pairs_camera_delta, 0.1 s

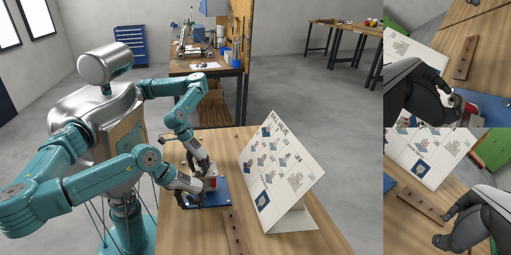R -1 234 694, 6 86 50, 100 -2 -7, 16, tips 15 25 124, 15 69 125, 6 43 74. L 26 169 888, 5 86 51, -81 -26 52, 17, tips 15 -25 124, 16 -69 125, 6 -44 74. Base. Camera 740, -5 -86 -51

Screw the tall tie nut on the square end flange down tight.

R: position x=+0 y=+1 z=+0 grip=+1 thumb thumb_x=+0 thumb_y=+0 thumb_z=+0 index index_x=+0 index_y=-1 index_z=+0 middle middle_x=+0 middle_y=+0 middle_z=+0 | L: position x=-1 y=+0 z=-1 rotation rx=-0.9 ry=-11.8 rz=-7.5 grip=-5 thumb thumb_x=+0 thumb_y=-4 thumb_z=+0 index index_x=-1 index_y=+4 index_z=+0 middle middle_x=+0 middle_y=+0 middle_z=-1 | base forward=+0 left=+0 turn_left=+0.0
